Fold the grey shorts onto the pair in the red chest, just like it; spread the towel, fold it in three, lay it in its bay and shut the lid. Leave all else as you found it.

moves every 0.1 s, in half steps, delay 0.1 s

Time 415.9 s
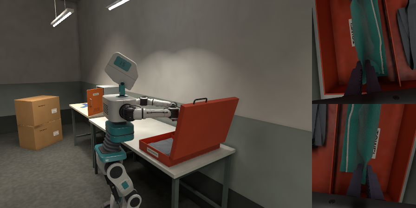C512 R597662670516597518578476558011e533592605 L569662708536593490422524442009e471593730

R520524514506500491500 L519522516508500491500
R518522514508500491500 L518524514508500491500
R516522511508500491500 L518522512505500493500
R517522509506500491500 L516522511505500493500
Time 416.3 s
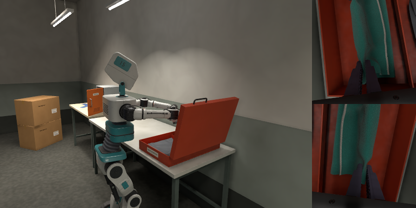C512 R601667673522595523576469557011e533595606 L573667711541591494424531443009e472597728

R514522511505500493500 L515522509506500491500
R512522511505500493500 L513520509506500491500
R511518508505500493500 L509516508503500493500
R507512503503500494500 L505512505503500494500
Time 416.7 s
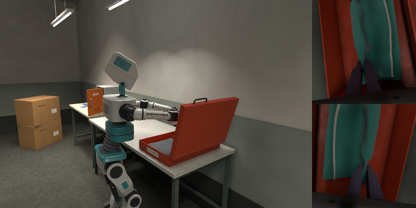C512 R604672676526593526574463556011e532598606 L576672713546589497425537445009e472599728

L504506503
R502502500500500498500
hold
R500500500
